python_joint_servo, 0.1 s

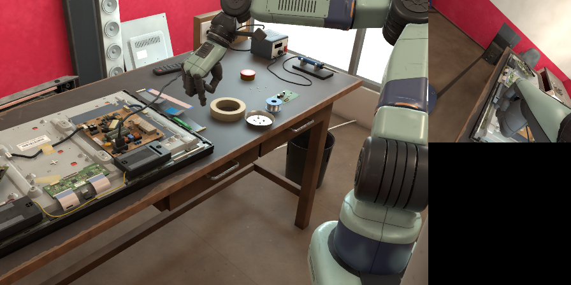R joints 15 61 92 95 -30 69 -62, 322 356 190, 0 0 -100, -71 71 0, 0, tips 22 44 80, 17 48 125, 6 44 74, -10 40 66, -22 39 60. Camera -618 308 686, 84 2 -55, 4 -100 3
arm.servo_j([0.267, 1.073, 1.600, 1.649, -0.518, 1.209, -1.077])
arm.gripper.move(0.000)
arm.move_thumb(0.022, 0.044, 0.080)
arm.move_index(0.017, 0.048, 0.125)
arm.move_middle(0.006, 0.044, 0.074)
arm.move_ring(-0.010, 0.040, 0.066)
arm.move_little(-0.022, 0.039, 0.060)

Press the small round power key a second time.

arm.servo_j([0.289, 1.056, 1.623, 1.665, -0.499, 1.220, -1.067])
arm.move_thumb(0.022, 0.045, 0.081)
arm.move_ring(-0.010, 0.040, 0.067)
arm.move_little(-0.022, 0.039, 0.059)
